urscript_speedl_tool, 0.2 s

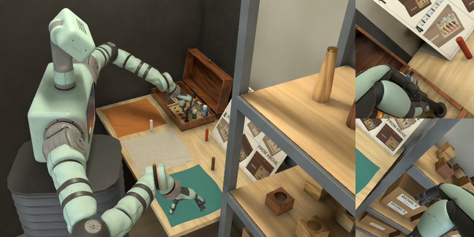R 32 1016 894, 0 100 0, 97 0 23, 81, tips 13 -10 103, 18 89 104, 3 90 105. L 50 1126 1610, 7 100 -2, -97 6 -25, 5, tips 15 -27 105, 18 -48 106, 4 -42 103. Base. Camera 1218, 0 59 81, 100 0 0

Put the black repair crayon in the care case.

speedl(in_tool([0.000, 0.000, 0.000, 0.00, 0.00, 0.00]), a=5) # right
rq_move(0) # right
set_thumb([0.000, 0.000, 0.000]) # right
set_index([0.000, 0.000, 0.000]) # right
set_middle([0.000, 0.000, 0.000]) # right
speedl(in_tool([0.003, 0.001, 0.020, 0.00, 0.00, 0.00]), a=5) # left
rq_move(255) # left
set_thumb([0.000, 0.000, 0.000]) # left
set_index([0.000, 0.000, 0.000]) # left
set_middle([0.000, 0.000, 0.000]) # left
set_base([0.000, 0.000, 0.00])
